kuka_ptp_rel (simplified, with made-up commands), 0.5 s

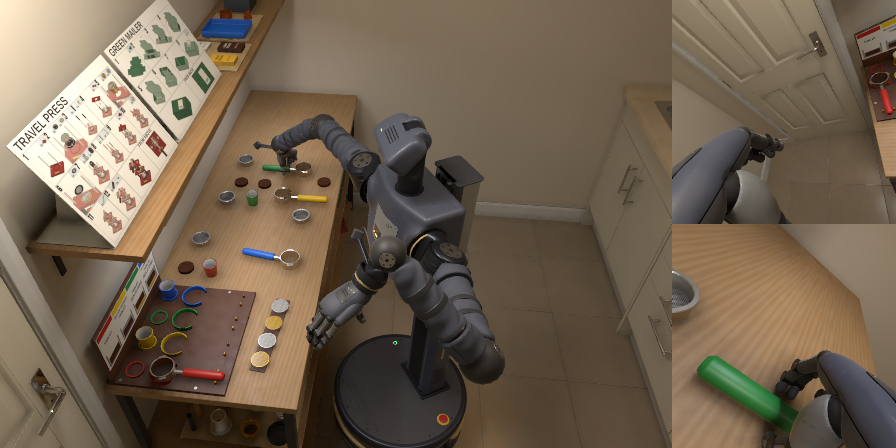R joints 71 90 -132 46 91 -41 94, 140 -883 17, 0 0 -100, -52 -85 0, 44, tips 15 17 124, 24 76 126, 6 76 125, -10 40 66, -22 39 59. L joints 111 73 -59 112 92 -106 39, 420 351 485, 0 0 -100, -100 0 0, 96, tips 15 12 123, 21 -106 124, 4 -106 125, -13 -107 122, -28 -104 102. Torso joints 692. Base. Camera 709 1037 1440, -29 -69 -66, -92 40 -1

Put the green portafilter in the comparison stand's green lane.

R: GRIP(26.6)
R: SET_thumb({thumb_x 0.1, thumb_y 8.1, thumb_z 0.0})
R: SET_index({index_x 0.0, index_y -11.3, index_z 0.0})
R: SET_middle({middle_x 0.0, middle_y -9.5, middle_z 0.0})
